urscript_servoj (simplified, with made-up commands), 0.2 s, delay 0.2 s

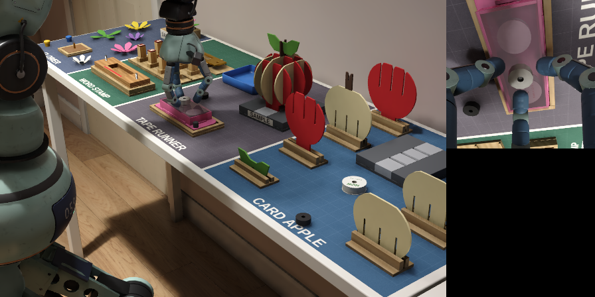R joints -41 10 128 -13 35 -125, 255 236 52, 0 -1 -100, -100 6 0, 36, tips 0 -26 146, 23 13 146, -23 13 146. Torso joints 162. Base. Camera 418 -1131 613, -5 89 -45, 100 4 -4
servoj([-0.7170, 0.1761, 2.2296, -0.2322, 0.6113, -2.1815])
rq_move(190)
set_thumb([0.000, -0.026, 0.146])
set_index([0.023, 0.013, 0.146])
set_middle([-0.023, 0.013, 0.146])
set_torso([0.162])
set_base([0.000, 0.000, 0.0000])

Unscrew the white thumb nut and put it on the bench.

servoj([-0.7188, 0.1779, 2.2263, -0.2313, 0.6171, -1.3079])
rq_move(188)
set_thumb([0.000, -0.027, 0.147])
set_index([0.023, 0.013, 0.147])
set_middle([-0.022, 0.013, 0.146])
